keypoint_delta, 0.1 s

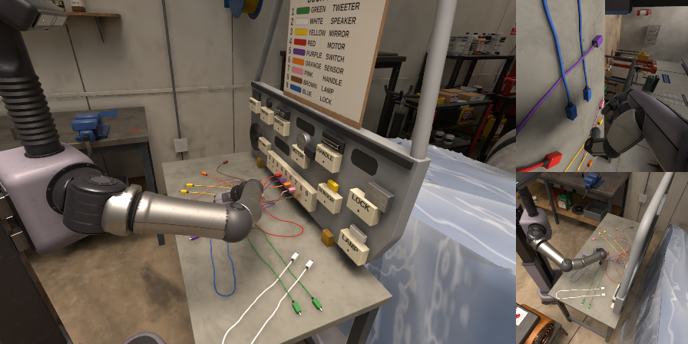R -124 615 846, -17 72 68, -97 0 -24, 15, tips 14 20 90, 14 59 91, 5 36 62, -9 33 55. Base. Camera 673, 1 48 88, 100 -3 0

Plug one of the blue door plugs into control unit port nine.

R500523499493499501502500502t500500500i500500500m499500500r500500500 B500500500
